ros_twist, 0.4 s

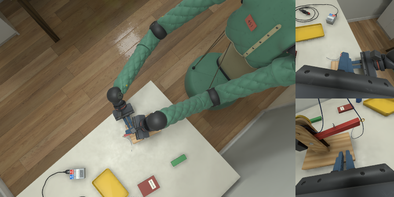R 864 0 33, 10 79 -61, 99 -13 0, 9. L 884 42 183, 66 -21 -72, -35 -94 -5, 0. Camera 834 149 1320, -11 -17 -98, -84 55 0

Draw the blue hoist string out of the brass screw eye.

right_twist: {linear: {x: 0.000, y: 0.000, z: 0.000}, angular: {x: 0.00, y: 0.00, z: 0.00}}
right_gripper: {position: 0.009}
left_twist: {linear: {x: -0.142, y: 0.070, z: 0.142}, angular: {x: -0.02, y: 0.01, z: 0.02}}
left_gripper: {position: 0.000}
